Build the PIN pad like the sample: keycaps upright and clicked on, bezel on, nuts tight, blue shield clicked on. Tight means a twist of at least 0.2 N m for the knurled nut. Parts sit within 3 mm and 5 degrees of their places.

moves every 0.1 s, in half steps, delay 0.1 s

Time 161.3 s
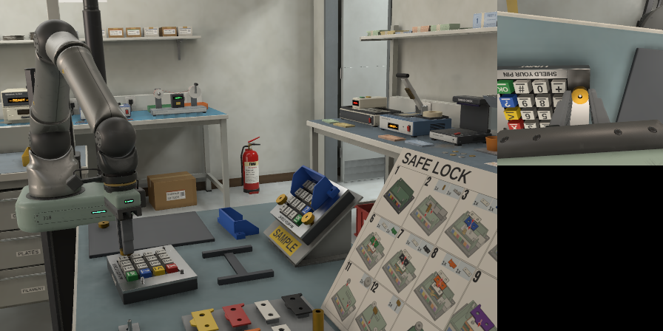C512 R433597501500600500463500593024e387490562

R500500500500614500500
R500500500500596500500
R500500500500562500500
R500500500500530500500
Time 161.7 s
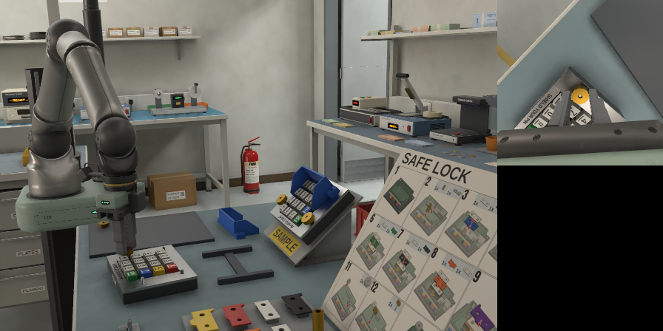C512 R433597501500600500536500593026e392490566

R500500500500512500500
hold
hold
R500500500500500500515
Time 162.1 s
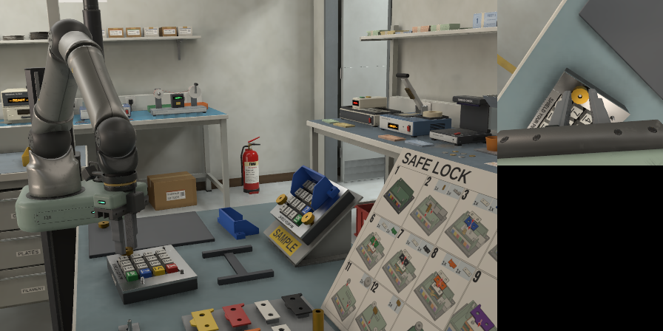C512 R433597501500600500545500589025e393490566

R500500500500500500506
R500498500
R500492500
R500486500500498500500
